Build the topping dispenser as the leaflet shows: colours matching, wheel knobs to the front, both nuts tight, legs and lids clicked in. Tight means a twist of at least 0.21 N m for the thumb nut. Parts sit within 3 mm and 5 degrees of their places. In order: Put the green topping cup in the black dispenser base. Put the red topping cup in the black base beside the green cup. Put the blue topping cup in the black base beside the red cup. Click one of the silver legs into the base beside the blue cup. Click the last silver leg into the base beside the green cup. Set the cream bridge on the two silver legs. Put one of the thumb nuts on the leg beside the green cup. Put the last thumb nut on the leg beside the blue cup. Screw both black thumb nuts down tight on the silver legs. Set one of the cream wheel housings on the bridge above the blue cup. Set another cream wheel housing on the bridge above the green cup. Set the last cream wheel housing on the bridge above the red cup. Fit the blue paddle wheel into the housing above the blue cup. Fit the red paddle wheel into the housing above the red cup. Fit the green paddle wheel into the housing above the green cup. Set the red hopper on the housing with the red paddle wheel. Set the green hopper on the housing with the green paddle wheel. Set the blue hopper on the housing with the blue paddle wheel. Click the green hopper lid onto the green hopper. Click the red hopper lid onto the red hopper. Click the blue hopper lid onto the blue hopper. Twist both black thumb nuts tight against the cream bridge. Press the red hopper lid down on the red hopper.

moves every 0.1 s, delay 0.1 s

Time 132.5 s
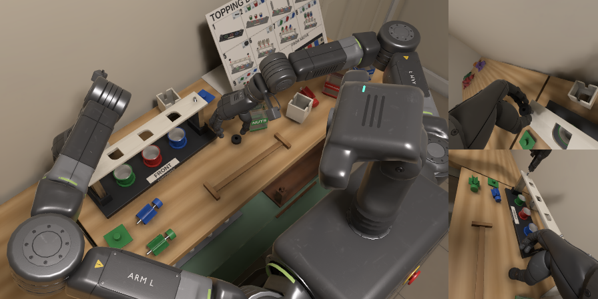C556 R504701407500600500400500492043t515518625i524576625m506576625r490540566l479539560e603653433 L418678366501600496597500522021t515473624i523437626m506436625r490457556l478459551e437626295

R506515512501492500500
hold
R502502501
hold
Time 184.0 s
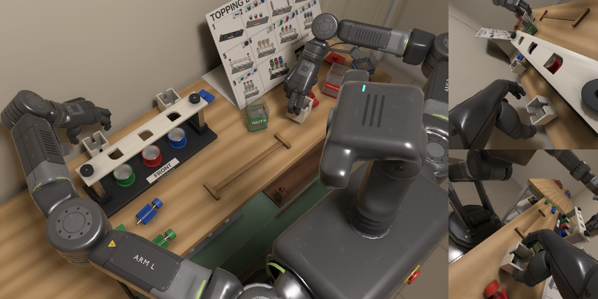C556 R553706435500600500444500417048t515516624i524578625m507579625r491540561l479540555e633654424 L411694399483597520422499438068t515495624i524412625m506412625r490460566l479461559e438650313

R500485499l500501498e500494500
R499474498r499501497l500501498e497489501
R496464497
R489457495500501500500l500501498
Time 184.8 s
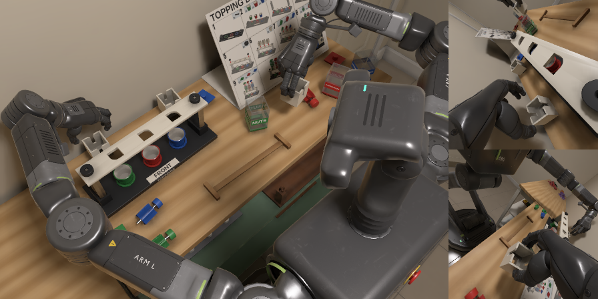C556 R542681432500600500440500420048t515516624i524578625m507579625r490541557l478541551e624646427 L411694399483597520422499438068t515495624i524412625m506412625r490460566l479461559e438650313

R450470484500503500500r500502499e458480509
R448474483501503500500e456482507
R447478483500504500500e454485506
R445482482e451484502
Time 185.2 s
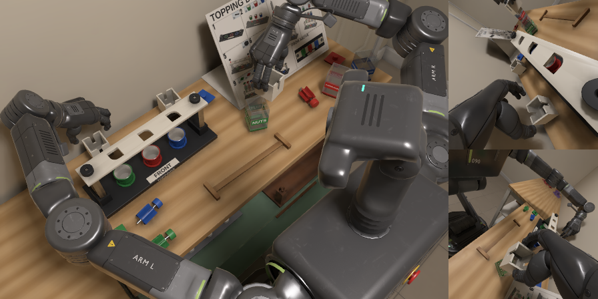C556 R522671426501600500437501422048t515516624i524578625m507579625r490543556l478541551e608639430 L410694399483597520422499438068t515495624i524412625m506412625r490460566l479461559e438650313

R445484483500503501500
R444487482501503501500
R444488483501504501500
R444491482500504500500
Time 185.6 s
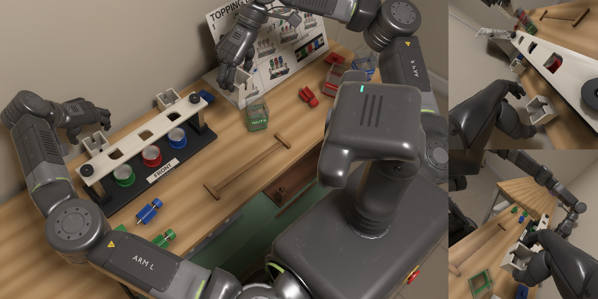C556 R504667420500600500434500425048t515516624i524578625m507579625r490543556l478541551e594635430 L410694399483597520422499438068t515495624i524412625m506412625r490460566l479461559e437650312

R444492483500504500500e447491487
R443495482500503501500e445493484
R443496482501504501500e446494480
R447501483501504501500e450499479
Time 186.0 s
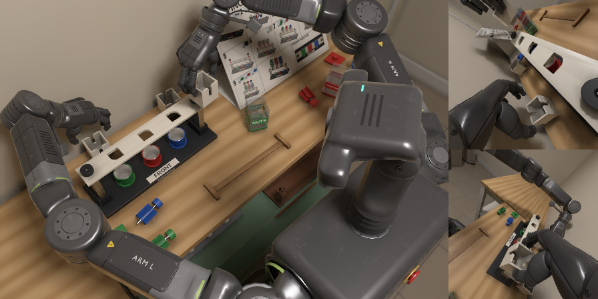C556 R479664413501600500430500428048t515516624i524578625m507579625r490543556l478541551e568631424 L410694399484597520422499438068t515495624i524412625m506412625r490460566l479461559e437650312

R453504485500505501500e455501480
R467508490500504501500
R483513494 L502499499500499500500
R495513498
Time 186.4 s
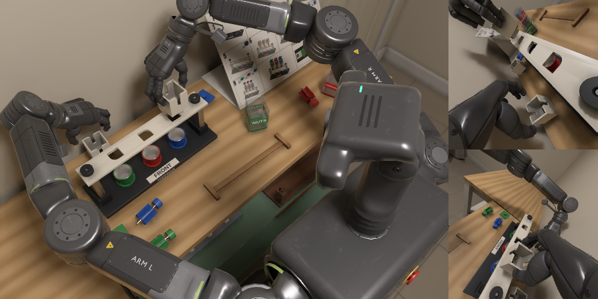C556 R465667409501600500427500432048t515516624i524578625m507579625r490543556l478541551e557631418 L410694399484597520422500438068t515495624i524412625m506412625r490460566l479461559e437650312

hold
hold
hold
hold
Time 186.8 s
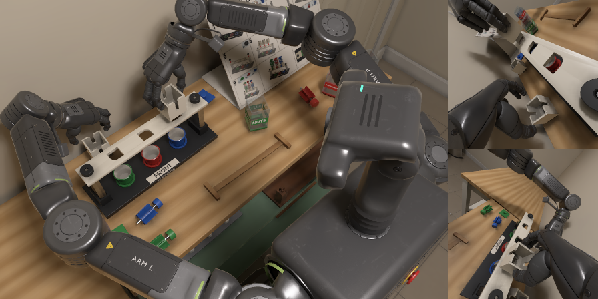C556 R464670409500600500427500432048t515516624i524578625m507579625r490543556l478541551e556633418 L410694399483597520422499437068t515495624i524412625m506412625r490460566l479461559e437650312

R501499500
hold
hold
hold
hold
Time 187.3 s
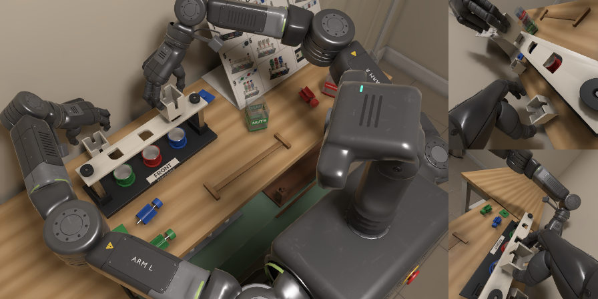C556 R464670409500600500427500432048t515516624i524578625m507579625r490543556l478541551e555633418 L410694399484597520422500437068t515495624i524412625m506412625r490460566l479461559e437650312

hold
R504499500
hold
L502498500
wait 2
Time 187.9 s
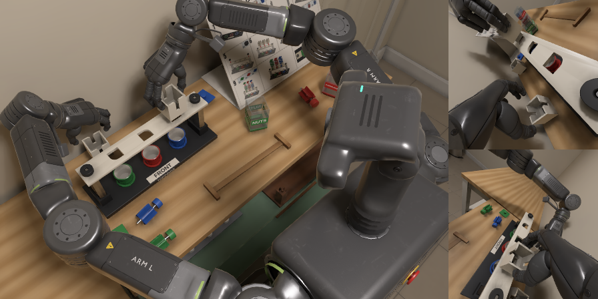C556 R465670409500600500427500432048t515516624i524578625m507579625r490543556l478541551e556633419 L410694399484597520422500437068t515495624i524412625m506412625r490460566l479461559e437650312

hold
R500499500500500497500 L503505499
R498500500500500494500 L505512499
R496501501500500490500 L504517499
R495502501500500489500 L502517499
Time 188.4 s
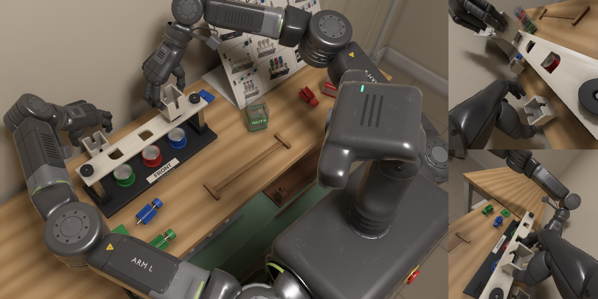C556 R464670409507600500427505432048t515516624i524578625m507579625r490543556l478541551e551633415 L411698399484597520422499437068t515495624i524412625m506412625r490460566l479461559e437652311

R495502501500500490500 L501515499
R497502500500500492500 L502514499t500496500i500504500m500503500
R500502500 L502512500t500494500i500506500m500505500
R502502500 L502511500500501500500t500494500
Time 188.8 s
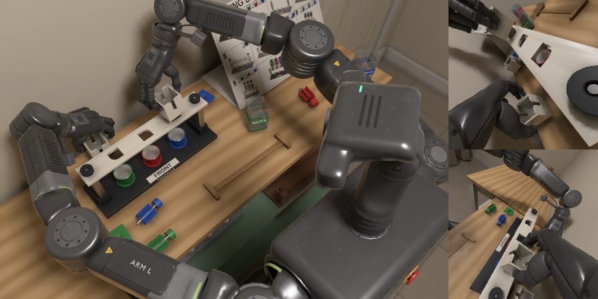C556 R462671409518598500428513432048t515516624i524578625m507579625r490543556l478541551e542634408 L411704399484597520422500437062t515492624i524415625m506414625r490460566l479461559e436655311

R501501501 L502508500t500495500i500506500m500505500
R499500500 Lt500496500i500505500m500505500
R497499499 Lt500496500i500505500m500505500
R498499499 Lt500496500i500505500m500505500
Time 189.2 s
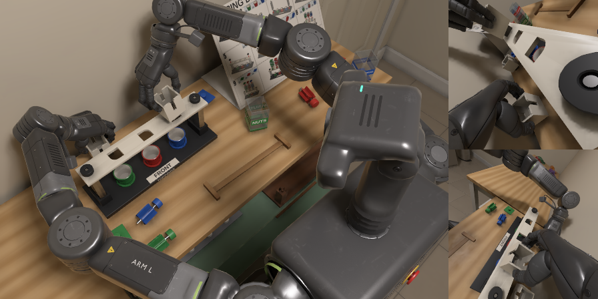C556 R461672410518598500428513432048t515516624i524578625m507579625r490543556l478541551e541634407 L411706399484597520422500438052t515488624i524421625m506420625r490460566l479461559e437657311

R501500500500500502500 Lt500501500i500499500m500505500
R504501500500500504500 Lt500493500i500503500m500503500
R508503500500500508500t502538488 Lt501477497i499509499m500508498r500500497l500500498
R510504499500500511500 Lt503463491i498517497m500514495
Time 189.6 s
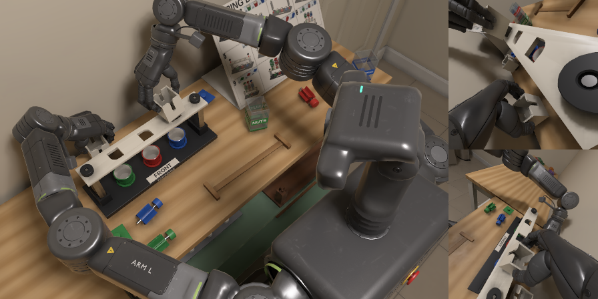C556 R461673410515599500428511432048t515516624i524578625m507578625r490543556l478541551e542635408 L411706399484597520422500438051t515488624i524422625m506422626r490460566l479461559e437656311

R511504499500500512500e534502526 Lt503462490i498518497m500517495l501500497
R511503499500501510500e528500520 Lt503462489i498521496m499519494r500500497
R508501499500500506500 Ll501499497e501498502
Lr500500497
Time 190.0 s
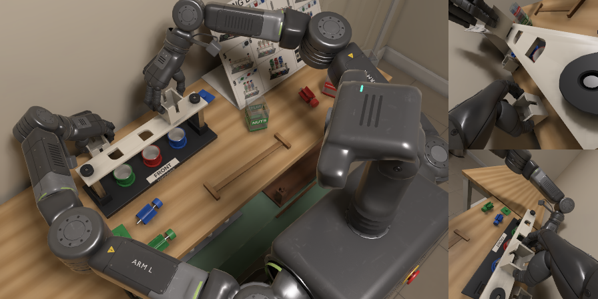C556 R464674410502600500427501432048t514516624i524578625m507579625r490543556l478541551e554635418 L411706399484597520422500438048t515485625i523422625m506422625r490460562l480461556e437656312

Lr500500497l500500498
Ll500500498
Lr500499497l500500498
hold
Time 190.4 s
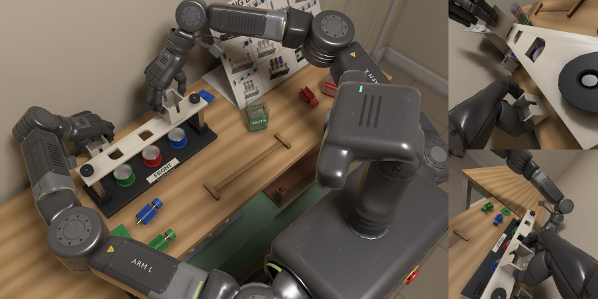C556 R465675409501600500427501432048t514516624i524578625m507579625r490543556l478541551e556635419 L411706399484597520422500438048t515485625i523422625m506422625r491459558l479460553e437656311

hold
L503498500r499499499l500499499
hold
hold
Lr500499499l500499499
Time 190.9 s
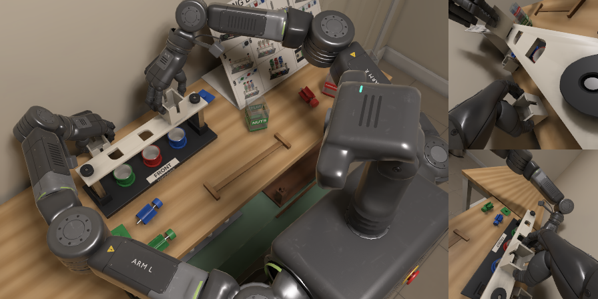C556 R465675409501600500427501432048t514516624i524578625m507579625r490543556l478541551e556635419 L411706399484597520422500438048t515485625i523422625m506422625r490458557l478459551e437656311

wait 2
R502503500 L502489500
R502506500t503529493i499485498m499485496 L502478500
R502506500t501510499i500495500m500495499 L503465499
Rt500499500i500501500m500501500 L504457498500499500500
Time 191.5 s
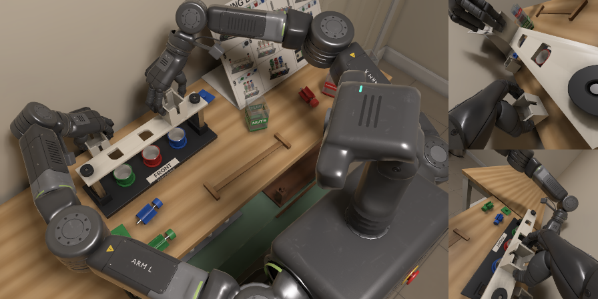C556 R465676409501600500427501432048t514516624i524579625m507579625r490543556l478541551e556636419 L411701399484597520422500438048t515485625i523422625m506422625r490458556l478458551e437654311

Rt500499500i500501500m500501500 L508449494e499475494
Rt500499500i500502500m500502500 L511444490500498500500e498472486
Rt500498500i500502500m500502500 L518444483e495472477
R501498499t500494500i500505500m500505500r500499501l500499501 L524447477500498500500e494474467
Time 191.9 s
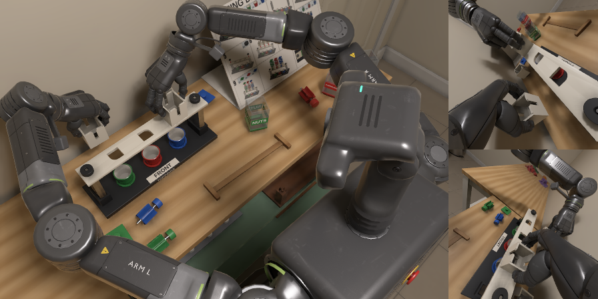C556 R465677410501600500427501432053t514513624i524581626m507581625r490543556l478541551e556636419 L414683397484597520423500437048t515485625i523422625m506422625r490458556l478458551e436646308

R501490499t500490500i500509500m500509500r500499502l501498503 L531456470500498500500
R501481500t500493500i500507500m500506500r500498506l500498505 L536465466500497499500
R501473504501501502500t501497500i500502500m500502500r500499504l500499503 L538479465500497499500
R499473510503502503500t501501500r500497504l500500502 L535492468499497499500e496497461
